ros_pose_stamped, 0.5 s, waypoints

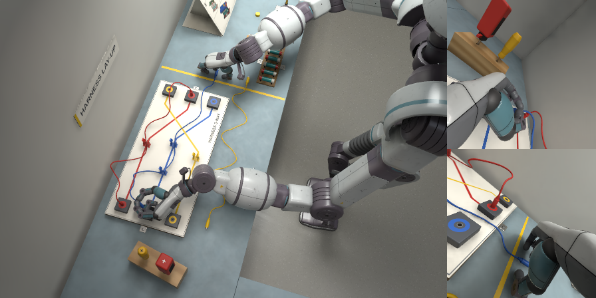R 705 -139 5, 6 -10 -99, 100 0 6, 34, tips 24 20 136, 24 95 138, 9 54 93. L 810 504 86, 97 4 -26, 9 -98 18, 0, tips 22 -48 133, 28 -65 136, 9 -56 78. Base. Camera 453 852 1495, 8 -41 -91, -96 -27 4
right_pose: {position: {x: 0.7050, y: -0.1386, z: 0.0046}, orientation: {x: 0.706, y: 0.706, z: -0.015, w: 0.056}}
right_gripper: {position: 0.0344}
right_thumb: {thumb_x: 0.0236, thumb_y: 0.0197, thumb_z: 0.1364}
right_index: {index_x: 0.0237, index_y: 0.0945, index_z: 0.1385}
right_middle: {middle_x: 0.0088, middle_y: 0.0544, middle_z: 0.0928}
left_pose: {position: {x: 0.8099, y: 0.5041, z: 0.0865}, orientation: {x: 0.787, y: 0.093, z: 0.609, w: 0.044}}
left_gripper: {position: 0.0000}
left_thumb: {thumb_x: 0.0217, thumb_y: -0.0479, thumb_z: 0.1334}
left_index: {index_x: 0.0278, index_y: -0.0646, index_z: 0.1365}
left_middle: {middle_x: 0.0090, middle_y: -0.0556, middle_z: 0.0783}
base: {forward: 0.0000, left: 0.0000, turn_left: 0.000}

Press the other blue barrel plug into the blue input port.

right_pose: {position: {x: 0.7054, y: -0.1405, z: 0.0255}, orientation: {x: 0.706, y: 0.706, z: -0.014, w: 0.057}}
right_gripper: {position: 0.0324}
right_thumb: {thumb_x: 0.0237, thumb_y: 0.0217, thumb_z: 0.1372}
right_index: {index_x: 0.0233, index_y: 0.0948, index_z: 0.1384}
right_middle: {middle_x: 0.0080, middle_y: 0.0539, middle_z: 0.0924}
left_pose: {position: {x: 0.8105, y: 0.5039, z: 0.0859}, orientation: {x: 0.787, y: 0.093, z: 0.608, w: 0.044}}
left_thumb: {thumb_x: 0.0252, thumb_y: -0.0576, thumb_z: 0.1287}
left_index: {index_x: 0.0294, index_y: -0.0547, index_z: 0.1298}
left_middle: {middle_x: 0.0090, middle_y: -0.0558, middle_z: 0.0790}
base: {forward: 0.0001, left: 0.0000, turn_left: 0.000}
